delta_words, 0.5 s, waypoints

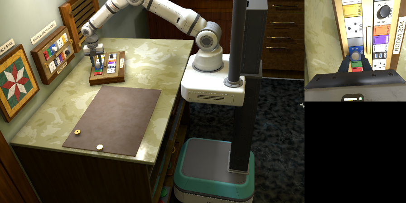R -414 860 1549, 0 100 1, 100 0 5, 34. Base. Camera 940, -6 60 80, 100 9 0

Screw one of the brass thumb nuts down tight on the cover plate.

R left 11 up 15 near 200 ccw 3 open 8 B500500500
